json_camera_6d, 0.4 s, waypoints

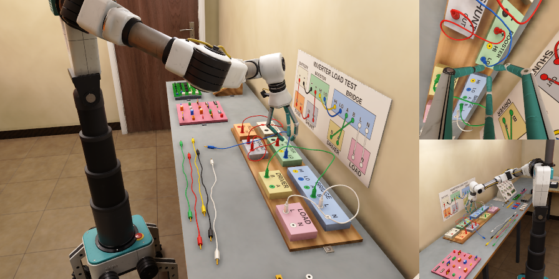R 298 -10 1219, 29 83 49, 95 -30 -6, 26, tips 0 -20 200, 16 10 199, -17 10 200. Base. Camera 703, -2 -88 -47
{"arm": {"position": [0.298, -0.010, 1.219], "rotation": [-0.098, -0.480, 0.872, 0.953, -0.298, -0.057], "gripper": 0.026, "thumb": [0.000, -0.020, 0.200], "index": [0.016, 0.010, 0.199], "middle": [-0.017, 0.010, 0.200]}, "base": [0.000, 0.000, 0.000]}

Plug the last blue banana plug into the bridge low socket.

{"arm": {"position": [0.292, -0.032, 1.212], "rotation": [-0.106, -0.480, 0.871, 0.953, -0.300, -0.049], "gripper": 0.026, "thumb": [0.000, -0.019, 0.200], "index": [0.016, 0.010, 0.199], "middle": [-0.017, 0.010, 0.200]}, "base": [0.000, 0.000, 0.000]}
